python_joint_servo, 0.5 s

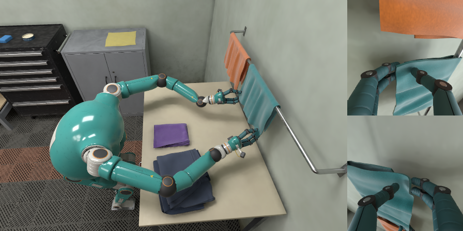R joints 106 51 -73 65 -57 -35 -45, 861 -137 1010, 90 26 36, 37 1 -93, 24, tips 0 -21 145, 12 20 147, -12 20 147. L joints 114 51 -86 66 -46 -43 -45, 862 136 1025, 91 -21 37, -38 1 93, 22, tips 0 20 145, 12 -18 147, -12 -19 147. Torso joints 304. Base. Camera 406 -705 1802, 5 67 -74, 100 -8 0
right.servo_j([1.856, 0.882, -1.275, 1.129, -0.987, -0.608, -0.788])
right.gripper.move(0.024)
right.move_thumb(0.000, -0.021, 0.145)
right.move_index(0.012, 0.020, 0.147)
right.move_middle(-0.012, 0.020, 0.147)
left.servo_j([1.994, 0.891, -1.504, 1.148, -0.805, -0.746, -0.780])
left.gripper.move(0.022)
left.move_thumb(0.000, 0.020, 0.145)
left.move_index(0.012, -0.018, 0.147)
left.move_middle(-0.012, -0.019, 0.147)
torso.move(0.304)
base.move(0.000, 0.000, 0.000)

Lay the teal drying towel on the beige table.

right.servo_j([1.863, 0.895, -1.300, 1.151, -0.967, -0.627, -0.791])
right.gripper.move(0.006)
right.move_thumb(0.000, -0.011, 0.145)
right.move_index(0.012, 0.011, 0.147)
right.move_middle(-0.012, 0.011, 0.147)
left.servo_j([1.991, 0.902, -1.503, 1.175, -0.795, -0.757, -0.794])
left.gripper.move(0.002)
left.move_thumb(0.000, 0.011, 0.145)
left.move_index(0.012, -0.007, 0.147)
left.move_middle(-0.012, -0.008, 0.147)
